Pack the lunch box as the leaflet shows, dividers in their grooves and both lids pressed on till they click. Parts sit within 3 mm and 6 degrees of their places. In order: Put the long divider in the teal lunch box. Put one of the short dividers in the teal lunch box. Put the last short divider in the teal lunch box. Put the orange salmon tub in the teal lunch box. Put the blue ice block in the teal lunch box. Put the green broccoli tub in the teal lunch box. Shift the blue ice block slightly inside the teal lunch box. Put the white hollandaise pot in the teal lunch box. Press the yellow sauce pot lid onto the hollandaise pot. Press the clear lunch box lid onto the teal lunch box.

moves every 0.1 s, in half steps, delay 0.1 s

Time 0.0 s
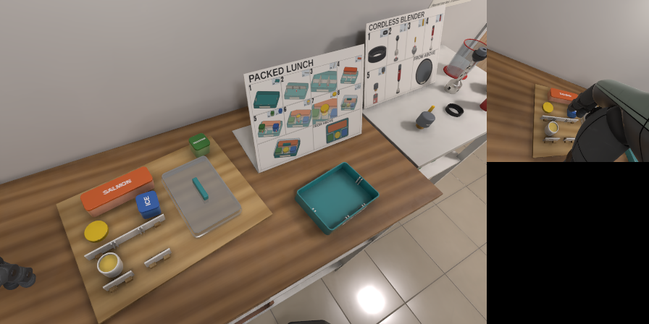C553 R429604257500600500494500600115t519487648i527625649m505626650r484626645e513582234

hold
Rm500498500
Ri497500500m500477498r500488501
Ri495500500m501448482r500451492
Ri493500499m502437455r502430465
Rm502456450r503443438
Rm502482466r503475446
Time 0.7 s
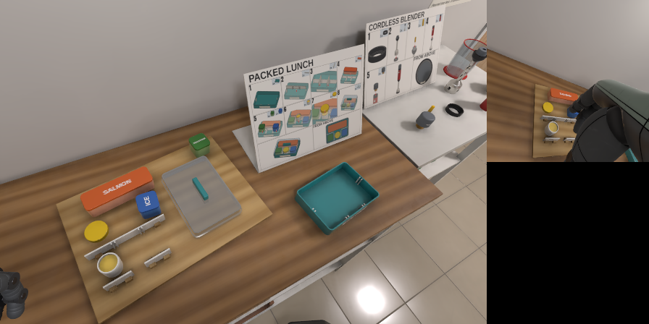C553 R429604257500600500494500600086t519487647i521622649m506562617r484561622e513582234

hold
Rm500498492r500500492
Rm500500495
R500506500
R500518500m500500499e500518500
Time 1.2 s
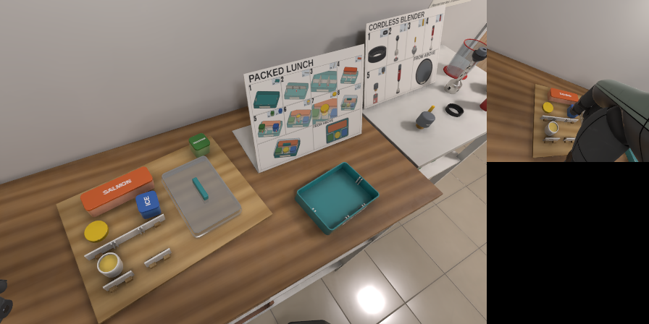C553 R429604257500600500494500600081t520487647i520621650m508553590r486549580e513582234

R502532500e500534500
R502534500e500538500
R500524500e498528500
R500510500
hold
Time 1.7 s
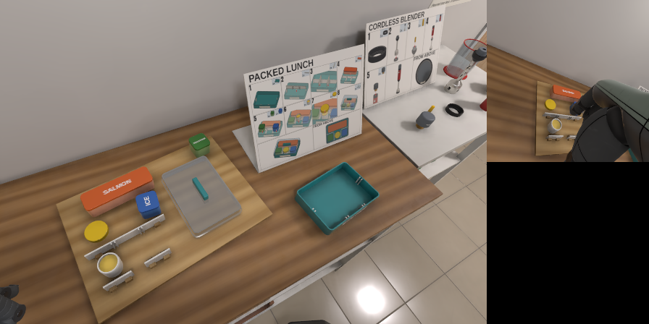C553 R429611257500600500494500600081t520487647i520621650m508552590r486549580e513589234

hold
hold
hold
R500510516502496498500t500502500i500499500
R501520532501492496500t500505501i500495500
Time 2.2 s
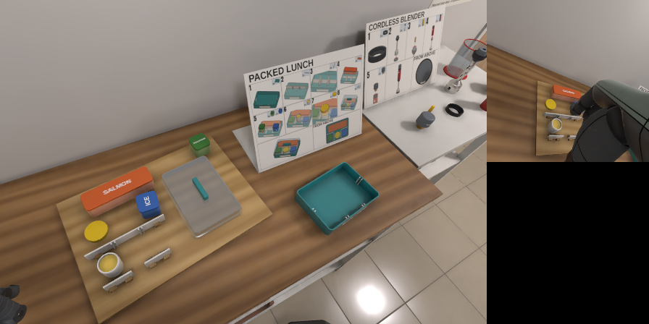C553 R429612258501600501492499600079t520488648i520619650m508552590r486549580e513590234

R502534554503490491500t500508501i500493500
R503546574504486489500t500510501i500495499
R503552585504482489500t500510500i500496498
R502554589506480489500t500510500i500495499
R504556588506482489500t500510500i500493500
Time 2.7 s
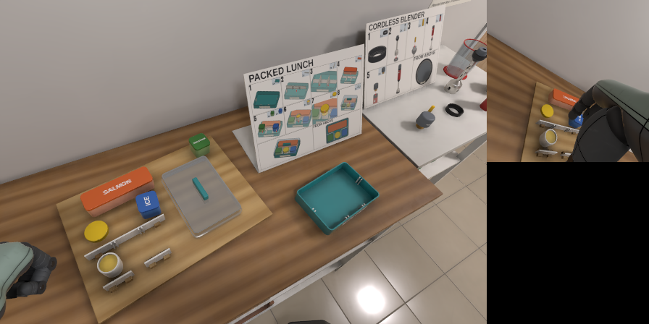C553 R429624278511599505478497597059t520502649i520608650m508552590r486549580e516595244

R504554588506482489500t500511500i500491500
R507554588508482489500t500511500i500490500
R513556587508480489500t500510500i500489500
R523556583509480491500t500510500i500489500
R533556580511482492500t500509500i500489500
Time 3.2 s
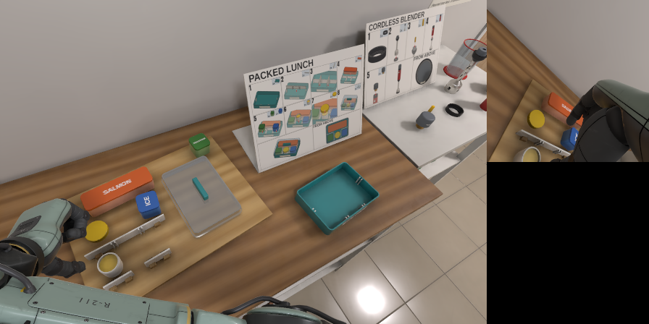C553 R433640303521597515460495591035t520519649i520592650m508552590r486549580e521600255

R542552573511484492500t500509500i500489500
R544546564509484493500t500510500i501489500
R533534545507488495500t500510500
R523522529506494497500t500510500i500494500
R510510513502498498500t500502499i500495499
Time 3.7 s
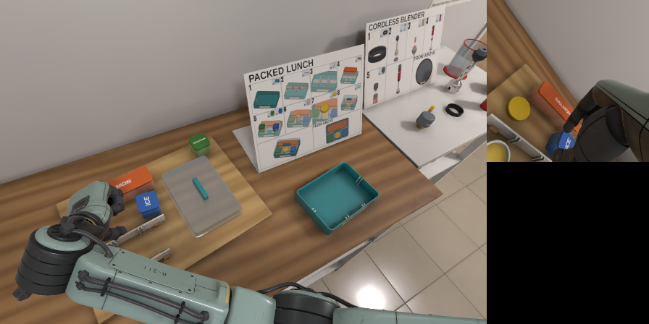C553 R442651319525594524449491585012t520534649i521578650m508552590r486549580e530610260

Rt501513496i502483495m500500497r500500497
Rt500501500i500499500m500501500r500499500
Rt500503500i500498500m500500501r500499500
R502502500t499494502i499507503r500500502
R500514498t500498501i500503501r500501501
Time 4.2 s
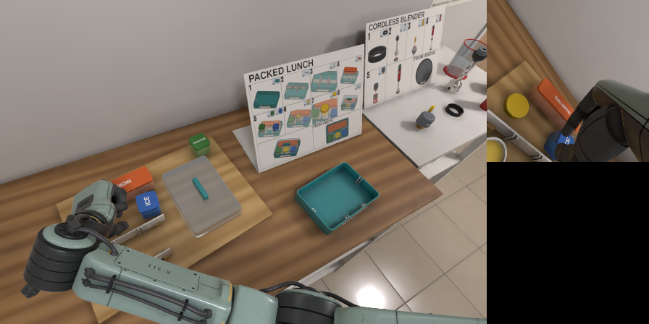C553 R443651319525594524449492585005t520538648i521571650m508552590r486548579e530610260

R495532497t500499501i500503501
R495548495t500501500
R493558495
R495560497
R498554498
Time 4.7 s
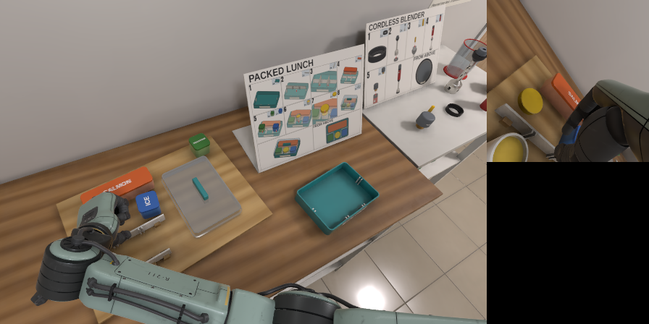C553 R441665318526594524449492585007t520538649i521574650m508552590r487549580e529610260

R500540498
R500528498
R500514500
hold
hold
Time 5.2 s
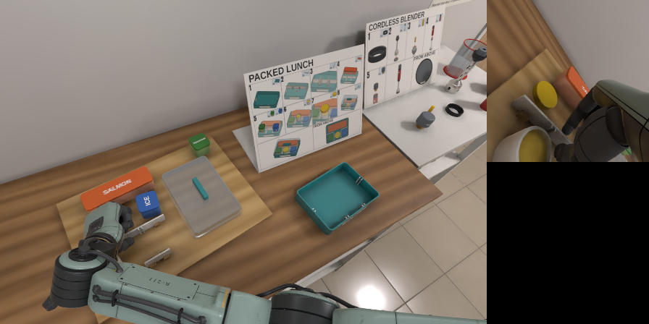C553 R441671318525594524449492585007t520538649i521574650m508552590r487549580e529609260

hold
Rt500503500i500496500
Rt500505500i500494500
Ri501494500
Rt500504500i501494500
Rt500504500i501494500
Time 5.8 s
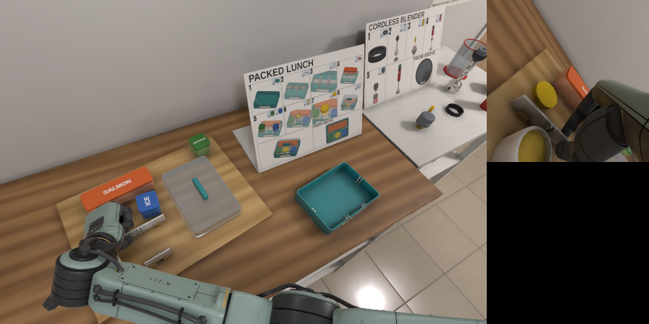C553 R441671318525594524449492585000t520543649i522568651m508552590r487549580e529610260

Rt499504500i500494500
Rt499505500i500496499
Rt500503499i500496499r500500499
Rt501506498i501492498m500500497r500500497
Ri501491497m500499496r500500496
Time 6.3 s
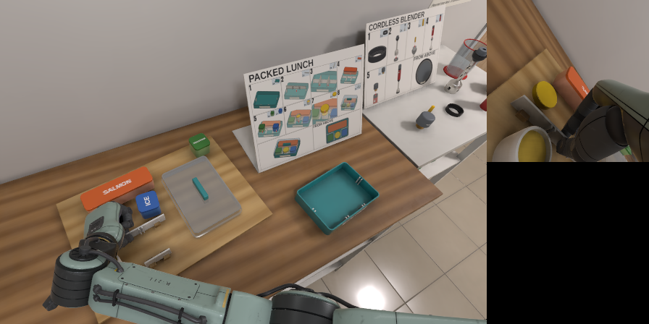C553 R441671318525594524449492585000t519545649i522564651m508552589r487549579e529610260

R500496500t501507498i502491497m500500496r500500496
R500486500m500500496r500500497
R500476500m500500496r500500497
R500470500m500500496r500500497
R500460500m500500496r500501497
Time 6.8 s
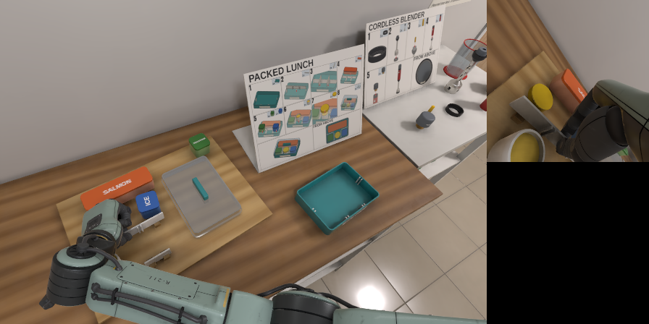C553 R441667318525594524449492585000t520545649i523563651m508552582r487549573e530610260

R502446500
R500446500m500501497r500501498
R500458500
R500474500r500501498
hold
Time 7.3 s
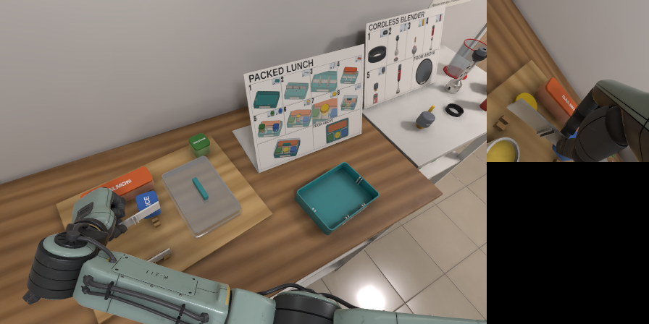C553 R441655318525594524449492585000t520545649i523563651m508553578r486550570e529610260

hold
hold
hold
R519498503
R540498510
R565498516
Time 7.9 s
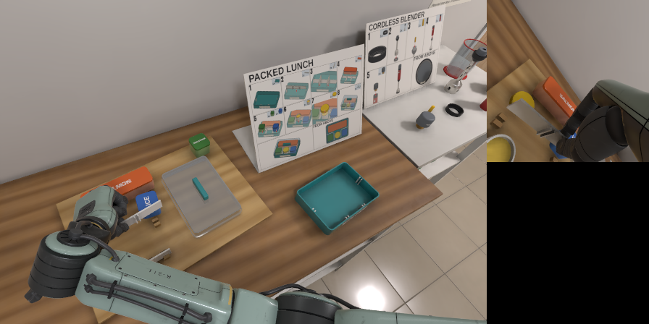C553 R445655319525594524448492585000t520545649i523563651m508553578r486551569e533613260

R586496521502502500500
R599496523
R603498525
R603498525
R605498526502504498500
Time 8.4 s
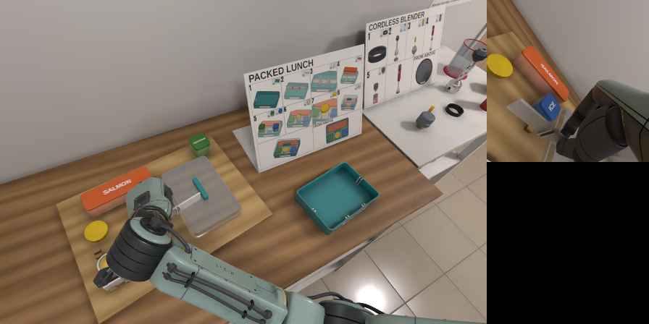C553 R471654325524594525449490585000t520545649i523563651m508553578r486551569e553629260

R605498526
R605500526t502508498i500493498
R605500526500502498500
R605500526
R603500525502502498500
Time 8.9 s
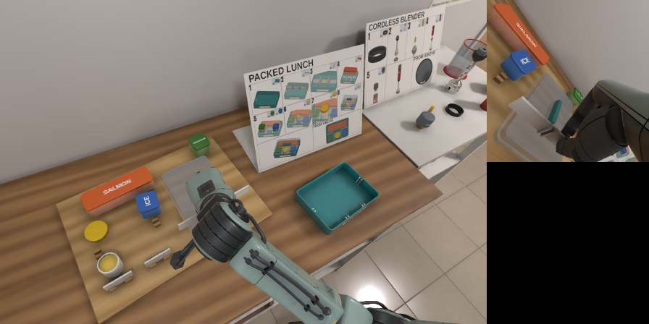C553 R501653333525594525451490586000t520545649i522563651m508553578r486551569e574638257

R603500525502504498500
R605500526
R603500525
R603500525502502500500
R603502527
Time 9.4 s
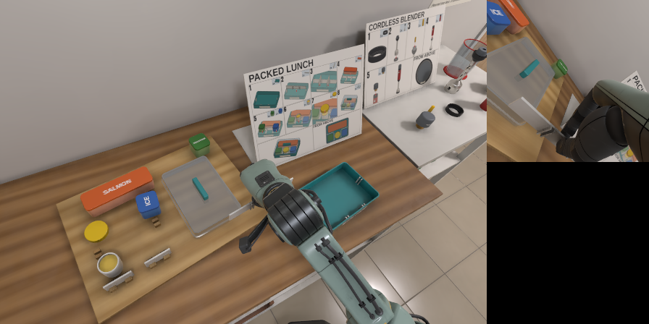C553 R530653340525593525452489587000t520545649i522563651m508553578r486551569e591642252

R605502524502504498500
R605502524
R603504525
R603504525502502500500
R603502527
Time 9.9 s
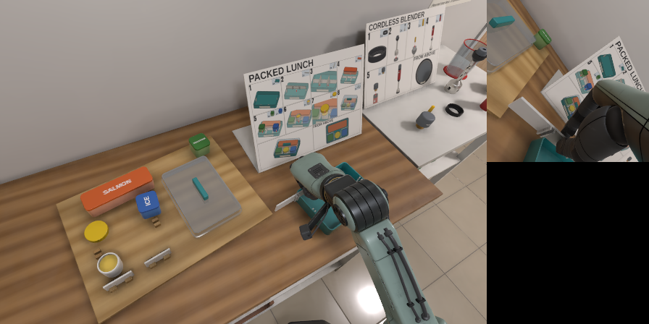C553 R559654347525593526454489588000t520545649i522563651m508553578r486551569e602643243

R601504525502502498500
R592514522502504498500
R578526518
R549532513
R521532505
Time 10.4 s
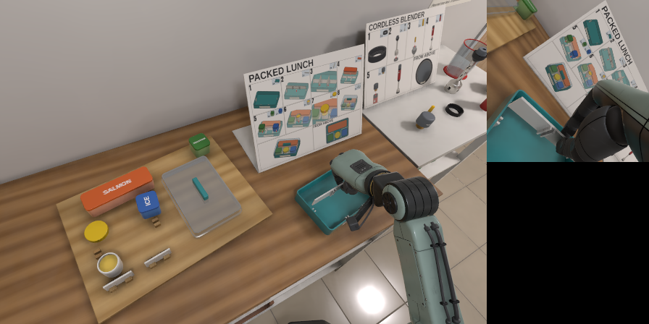C553 R581659353526593526455488589000t520545649i522563651m508553578r486551569e604643237

R506520501
hold
hold
R498504500498496500500
R498510502496492503500
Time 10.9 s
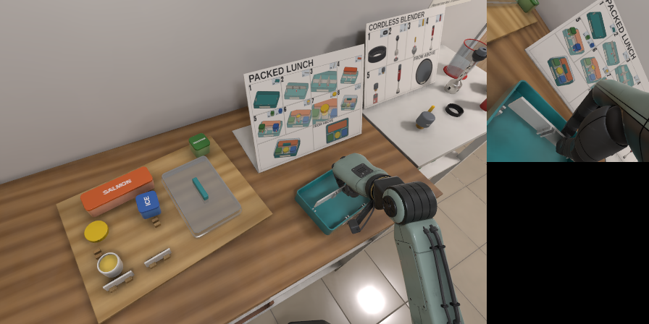C553 R582662353526593526454489588000t520545649i522563651m508553578r486551569e604643236

R498514502498494502500
R500516500498496500500
R500520498
R500522500
R500526500
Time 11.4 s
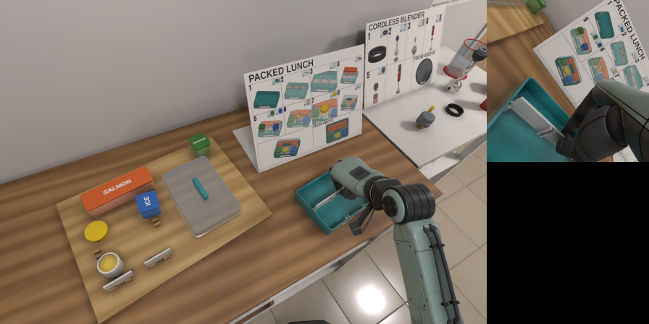C553 R582667353525594525451490587000t520545649i522563651m508553578r486551569e604643235

R500526500
R500520500
R500516500
hold
hold
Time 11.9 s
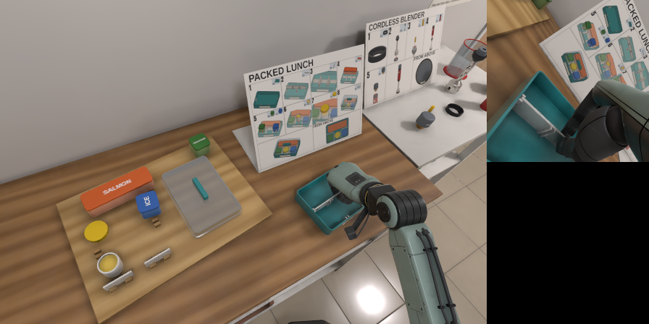C553 R582672353525594525451490587000t520545649i522563651m508553578r486551569e605643234

Rt501506498i501495498
Rt500502499i500498499
Rt500499500i500501500
hold
Ri499503501
Rt501500500
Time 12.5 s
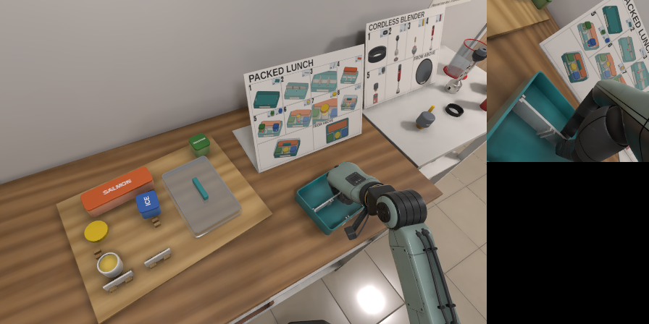C553 R582672353524594525451490587000t519543649i522563650m508553578r486551569e605643234

Rt500498500i499506501
Rt500494499i498513500m500499503r500499503
Rt500492499i498514500m500500507r500499506
Rt500495500i499510500m500500507r500499507
Rt500499500i500501499m500501505r500499506
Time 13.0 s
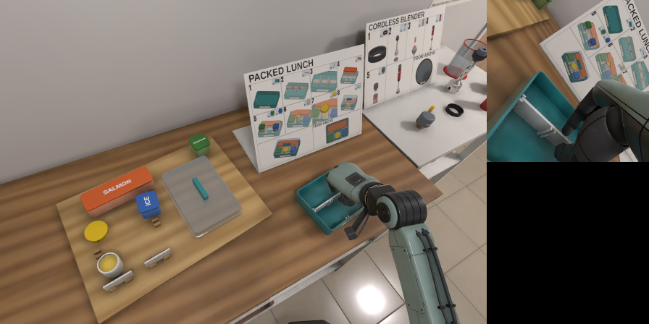C553 R582672353524594525451490587010t519536649i520577651m508553584r487549575e605643234

Rt500502500r500499504
R498498500m500500503r500499503
R498484500
R500468500m500500502
R495446497502500502500m500500502
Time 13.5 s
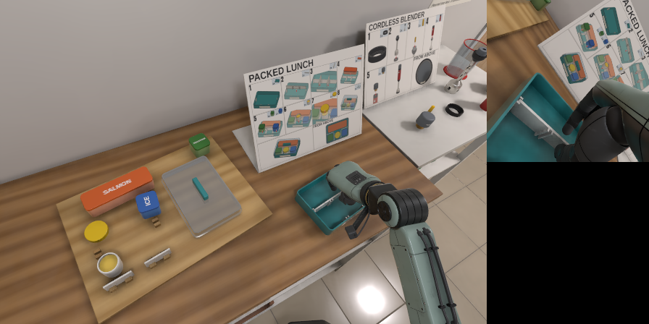C553 R582669353524594525451489587007t519538649i521575650m508553588r487548579e604643235

R485430492503500508500
R461434484507498517500
R439450473512496524500
R428472467515496530500
R424490465515494532500
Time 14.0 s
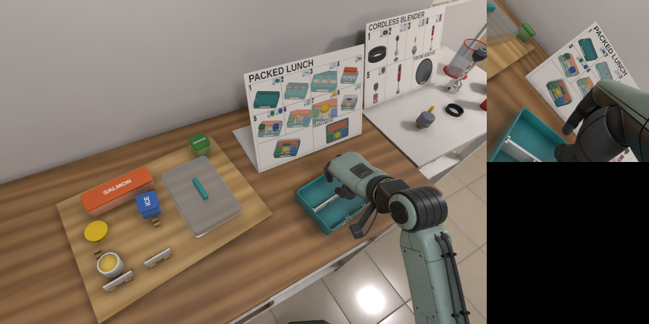C553 R569654348507594534453473584007t519538649i521575650m508553590r487548580e606642230

R435498472512494526500
R463500485506496515500
R490502498501498506500
hold
R500502500
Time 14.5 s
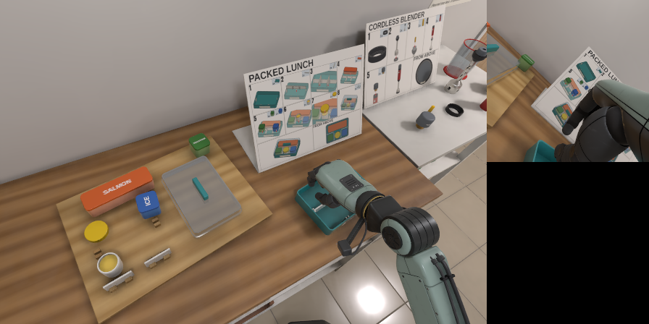C553 R559653344494592539454463581007t519538649i521575650m508553590r487548580e610641225

hold
hold
hold
Rt500501500i500498500
Rt501505499i501494499m500499498r500500498
Rt500501500i500498500m500499500r500501500
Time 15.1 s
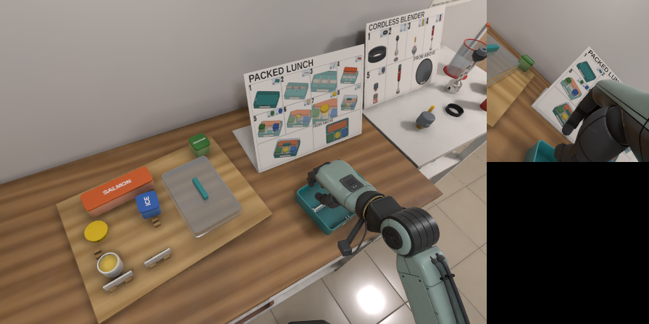C553 R559654344494592539454463581004t520539648i521572650m508553589r487548579e610641224

Ri500501500r500500501
Rm500500501
R498500500i500502500
hold
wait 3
R487500494498500502500
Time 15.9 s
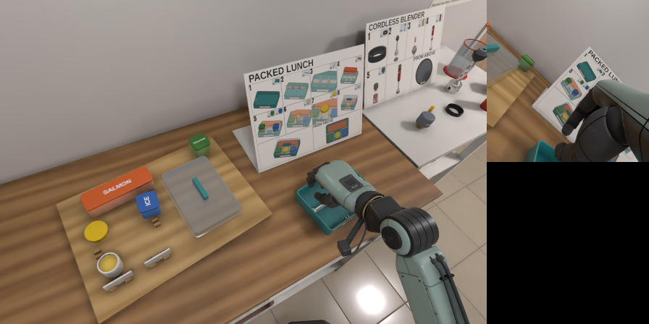C553 R559654344494592539454463581005t520539649i521574650m508552590r487548580e610641225

R468500487494498503500
R444498480490496504500
R425498475487496506500
R415498471485496508500
R408500468483496509500
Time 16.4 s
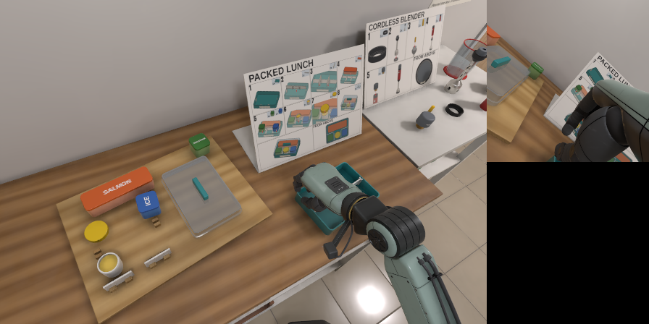C553 R545654339490595531454468583005t520539649i521574650m508552590r487548580e610642231

R406500466483496507500
R406498466483496509500
R408498466481496509500
R408498466481494509500
R408500468483496509500
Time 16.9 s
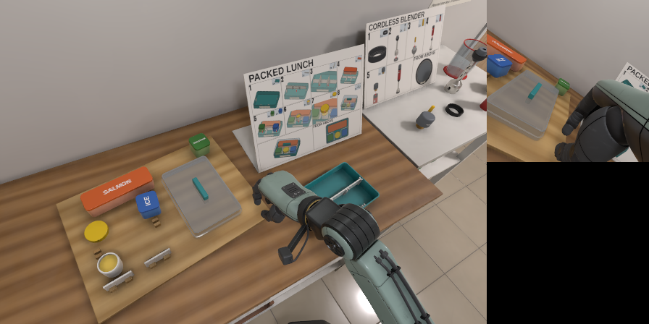C553 R518653328483597515453478586005t520539649i521574650m508552590r487548580e601643244

R408500468483498509500
R406502468483496509500
R408504468483496509500
R408504468483498511500
R408504468483498511500
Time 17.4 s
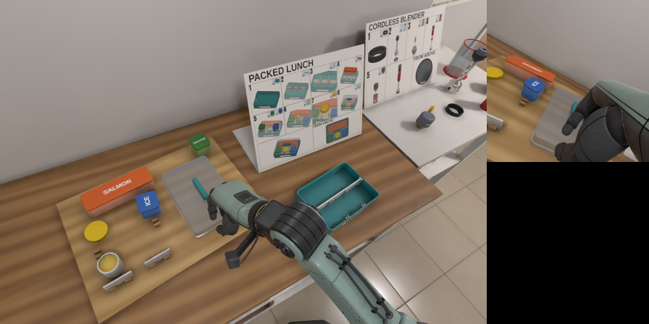C553 R492654318475597499452489587005t520539649i521574650m508552590r487548580e587641252

R414506469483498509500
R425506473485500508500
R444504480489500506500
R464504487495500505500
R483502495
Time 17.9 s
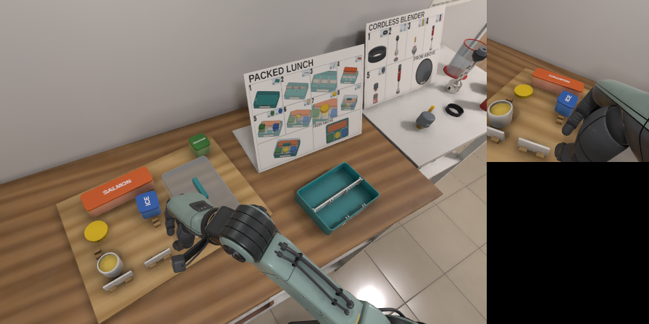C553 R471656310469594486452497588005t520539649i521574650m508552590r487548580e577639256

R498498498498500502500
hold
R500500502
R498502502
R491510497
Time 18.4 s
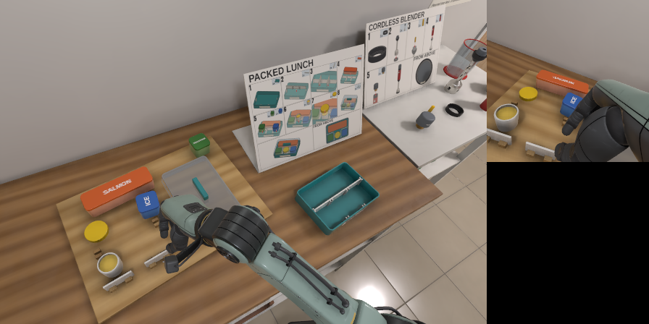C553 R470656310468594486452497588005t520539649i521574650m508552590r487548580e576639256

R485522492
R478536487
R471544484502498500500
R476546486
R484544490
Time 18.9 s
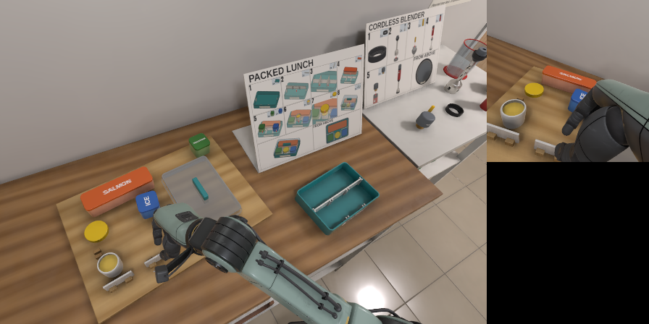C553 R464665307469594486451497587005t520539649i521574650m508552590r487548580e575638255

R493536495
R500524498
R500512500
hold
hold
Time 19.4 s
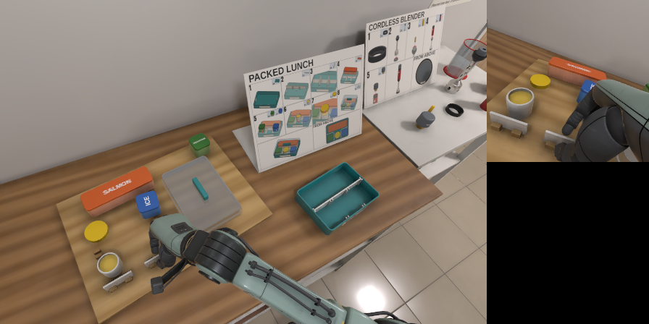C553 R463672306469594486451497587005t520539649i521574650m508552590r487548580e576639254

hold
Rt500503500i500497500
Rt500505500i500496500
Ri500495500
Rt500504500i501495500
Rt500504500i501495500
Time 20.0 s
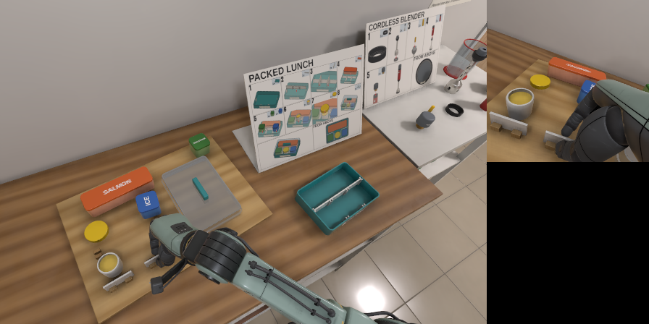C553 R463672306469594486451497587000t520543649i521569650m508552590r487548580e576639254

Rt500504500i501495500
Rt499504500i500495500
Rt500502499i500497499m500500499r500500499
Rt501506498i501494497m500500496r500500497
Ri501494497r500500496
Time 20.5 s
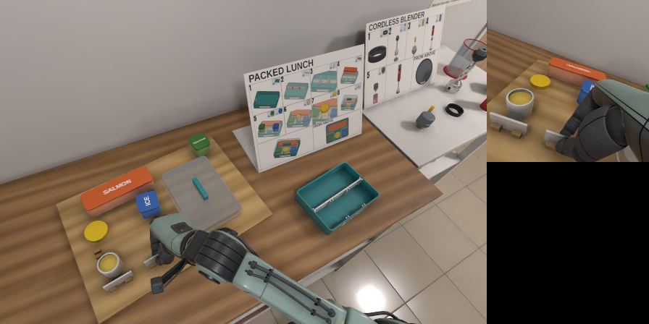C553 R463672306469594486451497587000t519545649i522564651m508552589r487548579e576639254

R500496500t501512497i501494498m500500496r500500496
R502488500t501511497m500500496r500500496
R500478500m500500496r500500497
R500470500m500500496r500500497
R500460500m500500496r500501497
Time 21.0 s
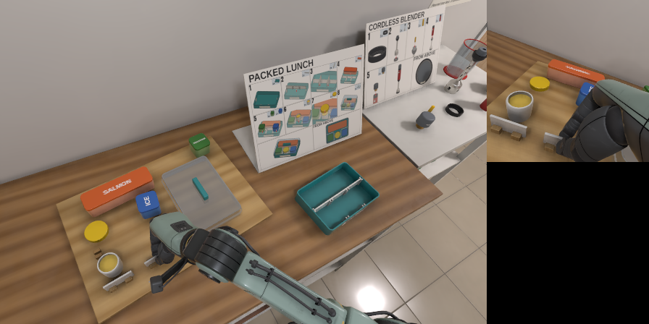C553 R463668306469594486451497587000t519544649i522562650m508552582r487548573e575638255

R500446500
R500446500m500501498r500501498
R500460500
R500476500r500502499
R500488500
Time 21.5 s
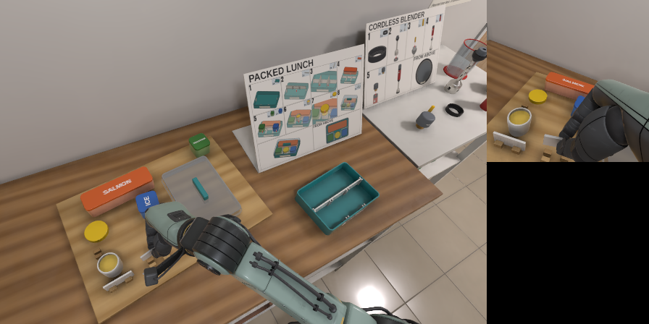C553 R463656306468594486451497587000t519544649i522562650m508553578r487550570e572637256

hold
hold
hold
R515500506500506500500t503512497
R536500511498512500500
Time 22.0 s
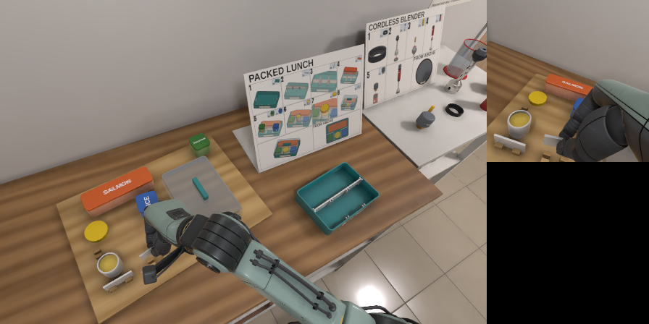C553 R464655306468594487453497588000t519544649i523562650m508553578r487551569e572637256

R562498519498520500500
R581496526500528500500
R591496526498534498500
R596496530498536498500
R596498532498536498500
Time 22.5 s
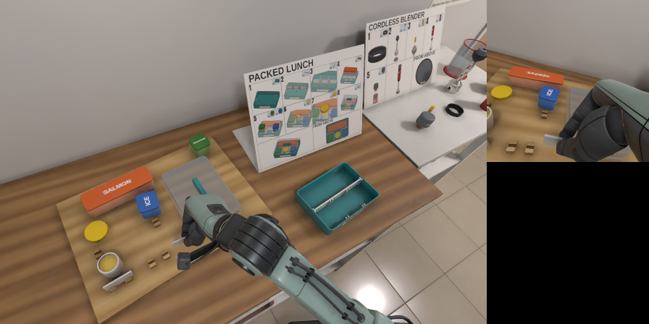C553 R486654314465594494478498598000t519544650i523562650m508553578r487551569e585641252

R598498531498536498500t504512497i501496499
R600498529500536498500
R600498529500536498500
R598500531498536498500
R598500531498536498500
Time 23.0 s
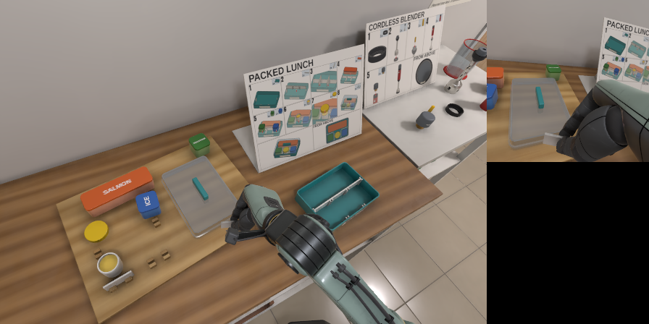C553 R514654323465593504513500599000t519546649i523564651m508553578r487551569e596643247

R598500531500536498500
R598500531500538500500
R598500531500538500500
R598502531498536498500
R596502532498536498500
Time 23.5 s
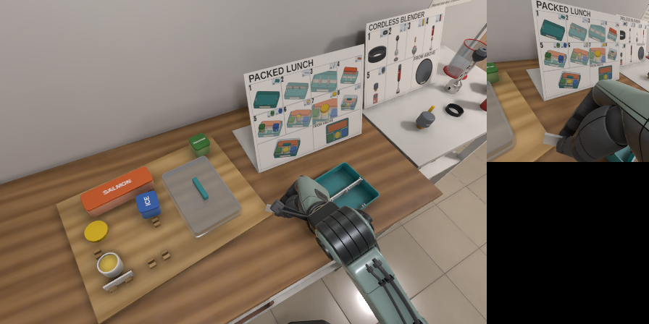C553 R541654332467593515546502589000t519546649i523564651m508553578r487551569e603643242

R598502531500536498500
R598502531500536500500
R598502531500538500500
R598502531500538498500
R596504532500538498500
